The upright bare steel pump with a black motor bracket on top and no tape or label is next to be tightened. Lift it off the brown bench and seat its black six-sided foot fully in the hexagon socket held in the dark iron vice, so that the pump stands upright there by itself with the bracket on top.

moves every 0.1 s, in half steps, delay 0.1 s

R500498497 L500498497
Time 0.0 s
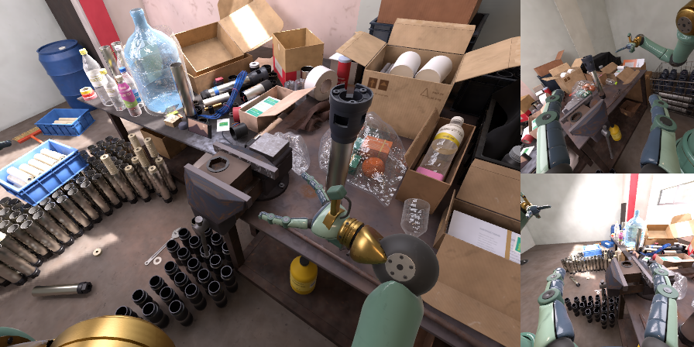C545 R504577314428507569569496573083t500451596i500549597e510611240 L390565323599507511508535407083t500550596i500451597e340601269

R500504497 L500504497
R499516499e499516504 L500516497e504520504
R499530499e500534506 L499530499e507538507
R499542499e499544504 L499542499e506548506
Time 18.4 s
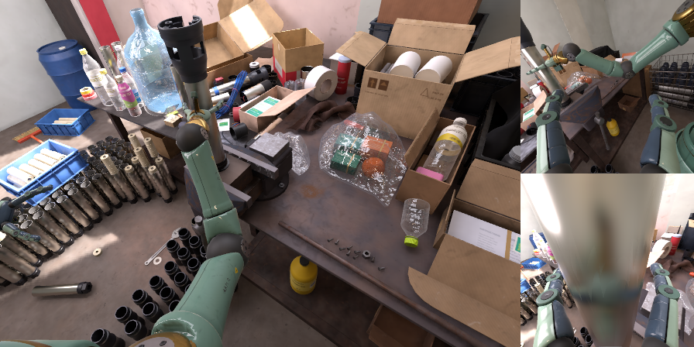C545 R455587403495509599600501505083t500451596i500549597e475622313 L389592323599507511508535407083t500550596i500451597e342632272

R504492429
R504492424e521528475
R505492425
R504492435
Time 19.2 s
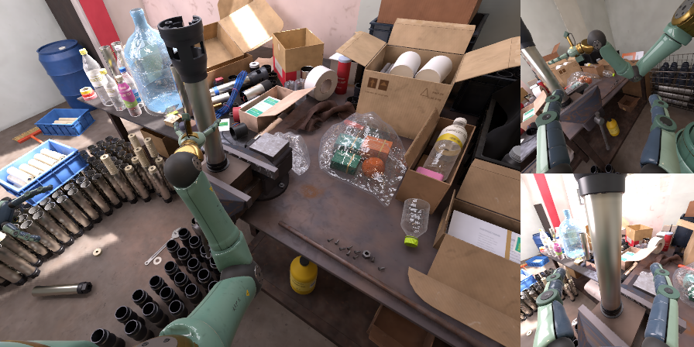C545 R456585377495509599600501505083t500451596i500549597e480632305 L389592323599507511508535407083t500550596i500451597e342632272

R501498496
hold
hold
hold
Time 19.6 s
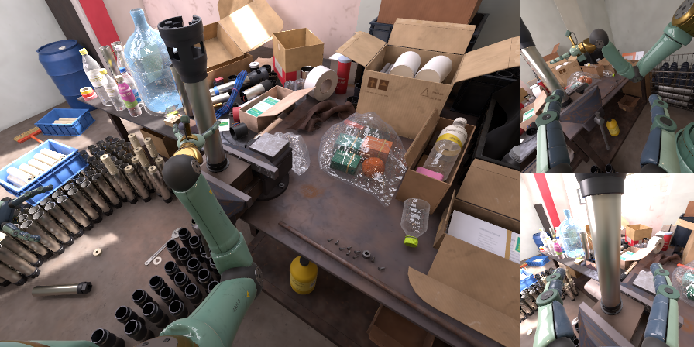C545 R456585376495509599600501505083t500451596i500549597e480632304 L389592323599507511508535407083t500550596i500451597e342632272

hold
R501498499
hold
hold
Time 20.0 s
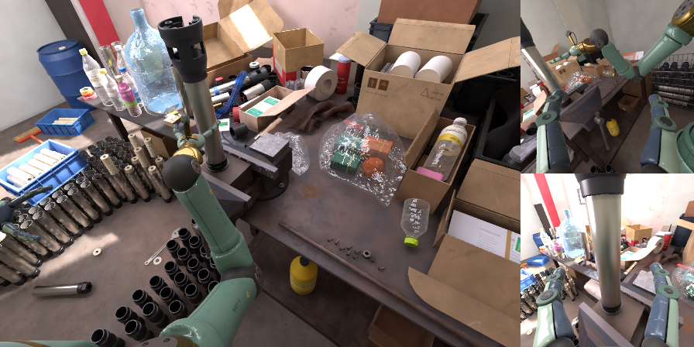C545 R456585376495509599600501505083t500451596i500549597e480632304 L389592323599507511508535407083t500550596i500451597e342632272

hold
hold
hold
hold
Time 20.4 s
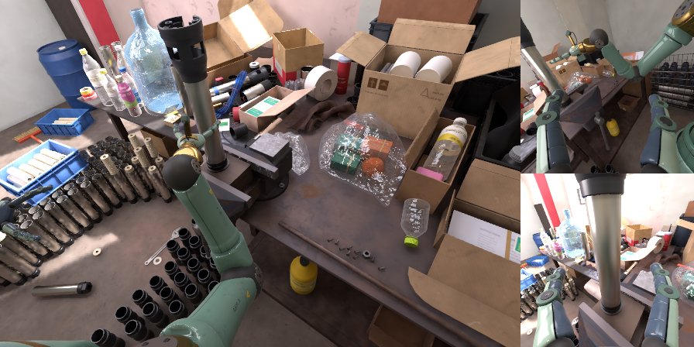C545 R456585376495509599600501505083t500451596i500549597e480632304 L389592323599507511508535407083t500550596i500451597e342632272

done
